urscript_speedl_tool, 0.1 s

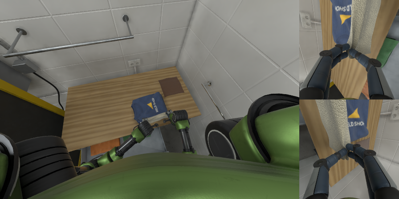R 160 802 292, -21 74 64, -24 -67 70, 0, tips 0 -13 143, 12 1 147, -12 3 146. L -28 804 229, -11 72 69, 24 69 -68, 0, tips 0 9 145, 12 -7 148, -12 -9 146. Base. Head -8 62. Camera 1806, 0 88 47, 100 -1 0

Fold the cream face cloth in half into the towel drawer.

speedl(in_tool([-0.023, 0.007, 0.024, 0.03, 0.02, 0.02]), a=5) # right
rq_move(255) # right
set_thumb([0.000, 0.000, 0.000]) # right
set_index([0.000, 0.000, 0.000]) # right
set_middle([0.000, 0.000, 0.000]) # right
speedl(in_tool([0.020, -0.010, 0.023, -0.03, -0.02, 0.01]), a=5) # left
rq_move(255) # left
set_thumb([0.000, 0.000, 0.000]) # left
set_index([0.000, 0.000, 0.000]) # left
set_middle([0.000, 0.000, 0.000]) # left
set_base([-0.101, 0.035, 0.00])
set_head([0.00, 0.00])
